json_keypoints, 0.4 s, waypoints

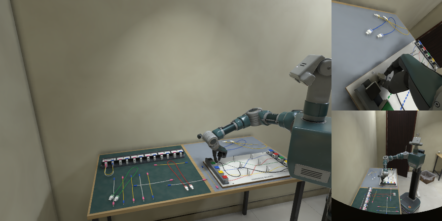R 505 -243 28, 0 0 -100, -30 -95 0, 1, tips 15 36 124, 16 60 126, 7 44 64, -10 42 57, -22 42 51. Base. Camera 89 929 745, 55 -78 -29, -82 -57 -2
{"arm": {"points": [505.5, -242.8, 147.5, 508.4, -232.9, 27.5, 501.9, -253.3, 27.6], "thumb": [15.2, 35.5, 124.0], "index": [15.6, 59.7, 125.7], "middle": [6.7, 44.1, 63.8], "ring": [-9.7, 41.5, 56.9], "little": [-21.8, 41.6, 51.4]}, "base": [0.0, 0.0, 0.000]}

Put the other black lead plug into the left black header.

{"arm": {"points": [505.4, -240.6, 161.7, 503.5, -234.2, 41.5, 507.0, -253.8, 42.0], "thumb": [18.4, 53.8, 117.8], "index": [19.4, 39.3, 117.9], "middle": [6.6, 44.4, 63.1], "ring": [-10.2, 42.3, 56.2], "little": [-21.3, 41.1, 51.6]}, "base": [0.1, 0.1, 0.000]}
